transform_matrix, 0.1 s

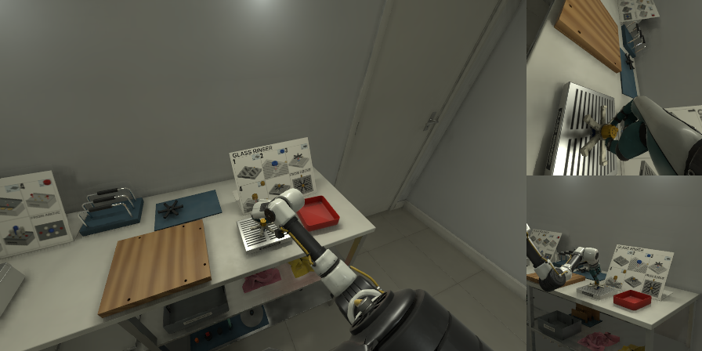R 502 -370 79, 24 -28 -93, 76 65 0, 11, tips 13 29 124, 15 65 125, 7 45 63, -10 42 56, -22 41 51. Base. Head -36 36. Camera 64 -57 705, 66 -47 -59, -58 -81 0
matrix: -0.608 0.757 0.240 0.502 0.704 0.653 -0.279 -0.370 -0.368 -0.001 -0.930 0.079; gripper: 0.011; thumb: 0.013 0.029 0.124; index: 0.015 0.065 0.125; middle: 0.007 0.045 0.063; ring: -0.010 0.042 0.056; little: -0.022 0.041 0.051
base: 0.000 0.000 0.000
head: -0.622 0.627

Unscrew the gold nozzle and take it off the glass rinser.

matrix: -0.823 0.394 0.410 0.501 0.353 0.919 -0.175 -0.370 -0.446 0.001 -0.895 0.080; gripper: 0.000; thumb: 0.016 0.047 0.118; index: 0.019 0.044 0.118; ring: -0.011 0.042 0.056; little: -0.022 0.042 0.051
head: -0.620 0.626
